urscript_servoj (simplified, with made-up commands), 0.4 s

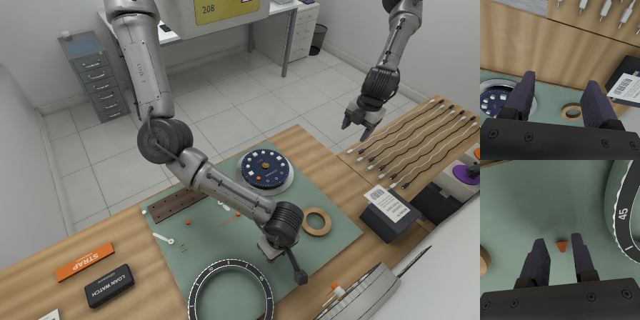R joints 42 16 -54 55 43 -77 30, 585 -176 59, 1 0 -100, -1 -100 0, 30. L joints 73 49 -105 107 70 -68 -22, 451 247 191, 0 1 -100, 100 9 0, 60. Torso joints 568. Base. Camera 736 -409 756, -52 37 -77, 56 83 2
right: servoj([0.7364, 0.2721, -0.9384, 0.9532, 0.7425, -1.3405, 0.5218])
right: rq_move(173)
left: servoj([1.2678, 0.8612, -1.8281, 1.8709, 1.2145, -1.1834, -0.3765])
left: rq_move(92)
set_torso([0.568])
set_base([0.000, 0.000, 0.0000])

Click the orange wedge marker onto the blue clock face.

right: servoj([0.7345, 0.2219, -0.9382, 0.8170, 0.7327, -1.2556, 0.4771])
set_base([0.000, 0.000, 0.0001])
